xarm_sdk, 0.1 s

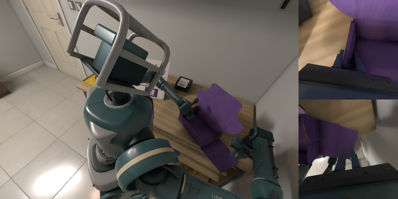R 523 -258 93, 0 1 -100, 48 -88 -1, 17. L 507 113 26, 53 27 -80, 5 -96 -29, 28. Base. Camera -11 -340 776, 29 65 -71, 92 -38 3
right.set_servo_cartesian([523.4, -258.5, 93.2, -179.3, -0.5, 28.4])
right.set_gripper_position(129)
left.set_servo_cartesian([506.9, 112.5, 26.5, -160.2, -31.5, -7.4])
left.set_gripper_position(213)
base.move(0.0, 0.0, 0.0)

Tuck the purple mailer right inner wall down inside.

right.set_servo_cartesian([527.0, -283.1, 66.4, -179.3, 0.1, 12.6])
right.set_gripper_position(117)
left.set_servo_cartesian([506.7, 116.3, 7.2, -158.6, -32.6, -8.3])
left.set_gripper_position(192)
base.move(0.0, 0.1, 0.0)
